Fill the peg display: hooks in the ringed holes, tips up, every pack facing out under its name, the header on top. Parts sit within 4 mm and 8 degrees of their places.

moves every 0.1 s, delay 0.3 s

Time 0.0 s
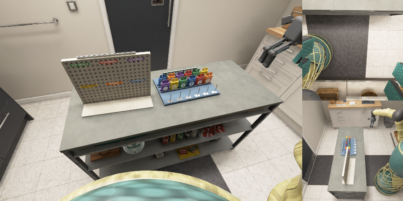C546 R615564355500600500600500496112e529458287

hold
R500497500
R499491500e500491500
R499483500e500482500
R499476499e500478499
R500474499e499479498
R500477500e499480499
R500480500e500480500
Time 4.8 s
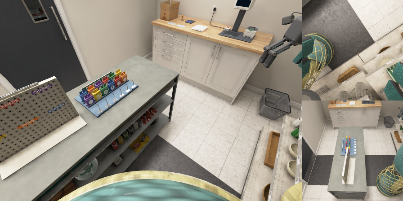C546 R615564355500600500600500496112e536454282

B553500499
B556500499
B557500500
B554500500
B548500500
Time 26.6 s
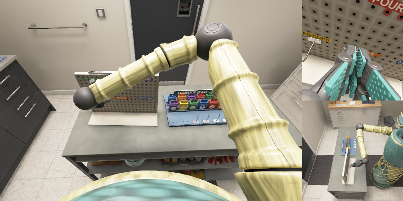C546 R433625379503562578600499497003e541543356

R465486514513500501500e463498490
R481491523507500500500e483499495
R495497525
R501499517
R502500506
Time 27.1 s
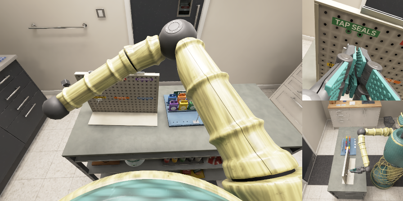C546 R412617383504542591600500496003e518541351

hold
hold
R501500501
R501500503
R501500504501500500500
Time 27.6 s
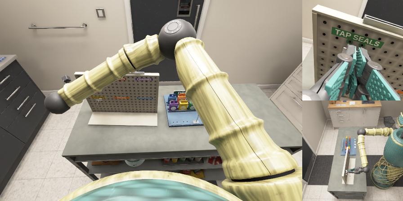C546 R412616388503542591600500496003e519541352

R501500503
R500500503
R500500503
R500500502
R500500501
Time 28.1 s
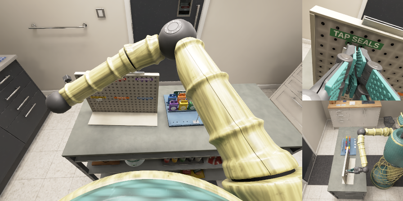C546 R413617389503542591600500496003e519541351

R500500502
hold
R500500502
R500499503
R500499504
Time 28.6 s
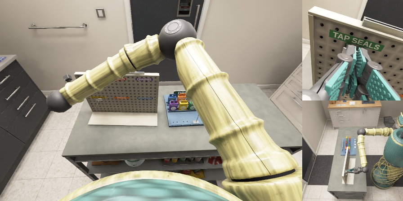C546 R413617390503542591600500496003e519541352

R501500505
R501500505
R500500504
R500499503
R500499502
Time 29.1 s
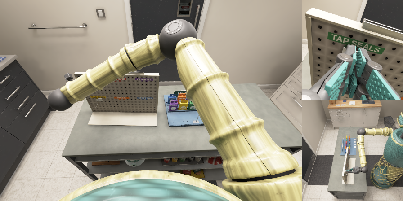C546 R413617393503542591600500496003e519541352

R500500501500500500516
R500500501
hold
hold
hold
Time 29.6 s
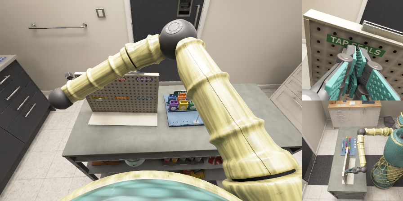C546 R413617394503542591600500496003e519541352

hold
hold
hold
R500493486
R501487472e501491498
R505483462499500500500e503489498
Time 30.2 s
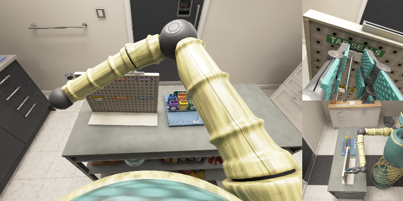C546 R413617394503542591600500496022e519541352

R512485462497500500505e509488499
R527496479492500500500e528493505
R541508498487500500506e548501511
R551514508486500500500e558505512
R553515508486500499504e560508510
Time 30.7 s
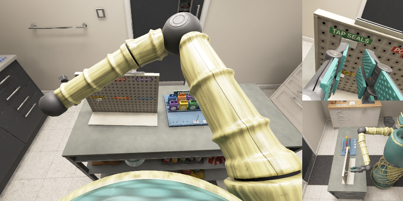C546 R419611378503547588600500497027e526536352

R551515506486500499500
R550516506486500500504
R551517506486500500500e561510501
R552517506486499499504e559511498
R551517505486499499500e557510495
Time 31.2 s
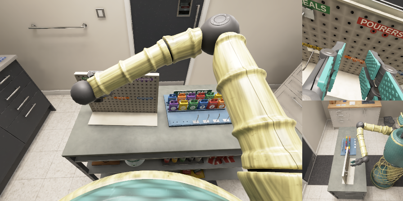C546 R446619381502568574600499498040e557539356

R550517505486500500503e556510492
R549517503487500500500e554511490
R551517504487500499503e551512488
R551517503486500499500e549512486
R550518502486500500500e547512484
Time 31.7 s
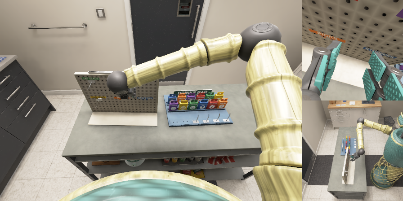C546 R474628384501584554600499500047e589545352

R550518502486499500500e546511482
R550517502485499499500e544510481
R549517501484500499500e540511481
R549518501484500499500e535514482
R550519501485499499500e534513481
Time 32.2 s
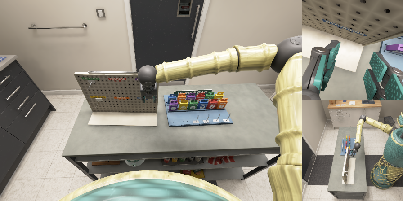C546 R501638385501595530600499502050e615552343

R550519500485499499500e532514481
R550518500485500499500
R549518500485500499500
R549519499485500499500
R549519499486499500500
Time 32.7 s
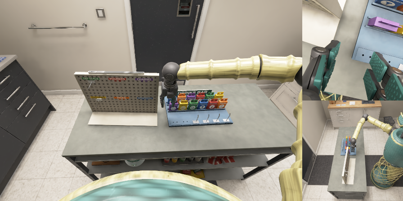C546 R526647385501600505600499503050e630558334

R549519499486499500500e518516486
R549519498486500499500
R549519498486500499500
R546518498486499499500
R537514498489499499500
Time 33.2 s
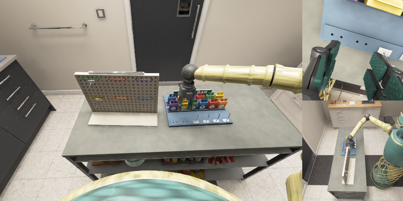C546 R553658384501597477600500505050e641565325

R526511499492500499500
R513505499496500499500
R503501500
hold
hold
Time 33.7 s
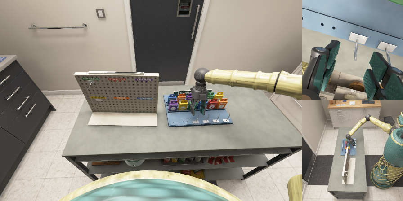C546 R574666383501591458600501505050e645571321

hold
hold
R500515500500500500482
R500529499501500499468
R500532499
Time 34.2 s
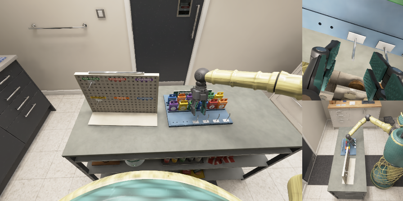C546 R574666383502591458600500505050e645571322

R500526500
R500514500
R500504499
hold
R499500500500500500482
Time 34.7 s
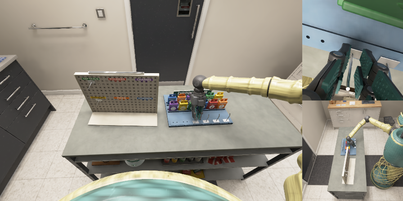C546 R574679383503591458600499505018e643576323

hold
hold
hold
hold
hold
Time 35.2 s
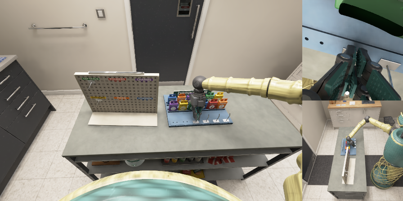C546 R574680383503591458600500505003e643577324

hold
R499485500e505497495
R496472500501500500500e506490495
R482474501506500500500
R468485502511501500500
R456492504515501500500
R450498504517501501500
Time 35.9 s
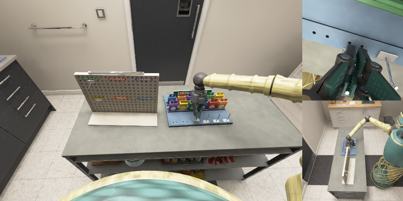C546 R571670383503592462600499505003e644572323

R448499502518500501500e488497511
R448499502519501501500e485499513
R448498501519501501500e482499515
R447498500519501501500e479498517
R446497499519500501500e475499519
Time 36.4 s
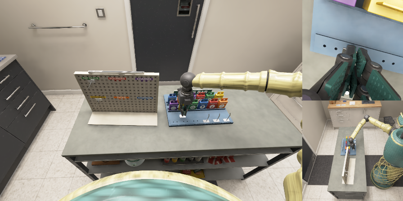C546 R545669385502600492600498503003e638569328

R447496499518500501500e472502520
R448495498518501501500e469501521
R449493498519501501500e465501522
R450494496519500501500e464506521
R450494495518500501500
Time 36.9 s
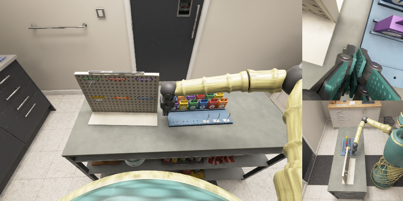C546 R517667385502596526600498501003e624569339

R451493495518501500500e456510522
R451491495519501500500
R451492493519501501500
R451491492519500500500
R451490492519500500500
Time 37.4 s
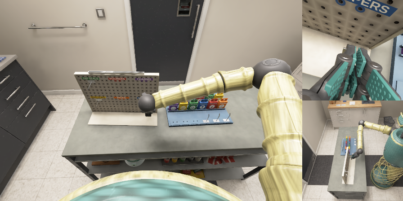C546 R490663383502582558600498499003e601573351

R451490491518501500500e440516512
R452489490518501500500e442516509
R454489491518501501500e440511506
R461490500516500501500e449504503
R471493511512500500500e464500501
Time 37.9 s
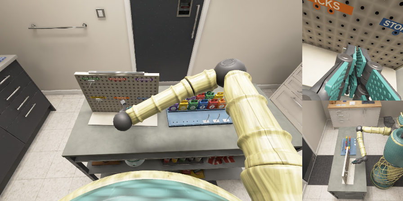C546 R464658379503558582600499497003e569578359

R484495520506500500500e483498500
R496499522e498497500
R501500515e505499500
hold
hold
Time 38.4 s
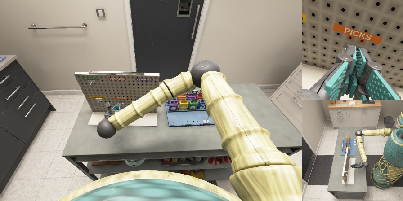C546 R450655385504542591600500496003e553578360

hold
hold
R500500502
R500500503
R500500503
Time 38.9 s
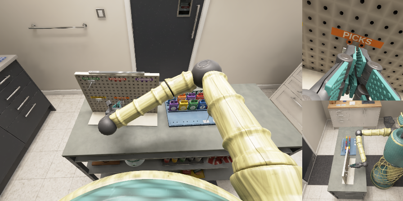C546 R451655387503542591600500496003e554578360

R500500503
R500499503
R500499502501500499500
R500500502
R500500502500500500500
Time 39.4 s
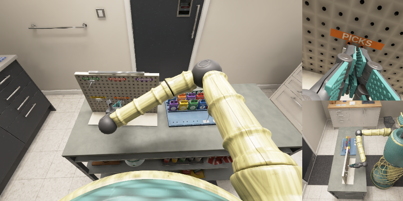C546 R451655388503542591600500496003e555578360

hold
R501500502
R500500503
R500500504
R500500505
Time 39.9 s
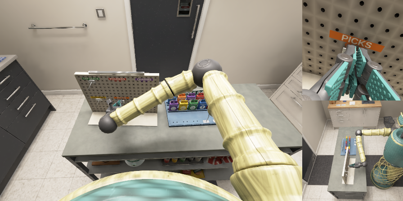C546 R451655389503542591600500496003e554578360

R500499505
R500499504
R500500503
R500500502
R500500501500500500516
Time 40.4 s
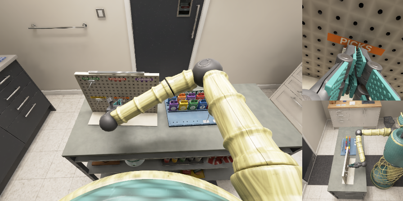C546 R451655392503542591600500496003e555577360

hold
hold
hold
hold
hold
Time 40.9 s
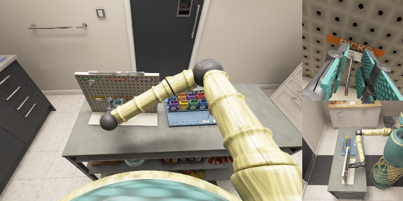C546 R451655393503542591600500496022e555577360

R499493485
R500486470e497496500
R505481462499500500500
R514482465496500500505e513493500
R530488483490500500500e537491499
R546496502485500500508
R554500512482500500500
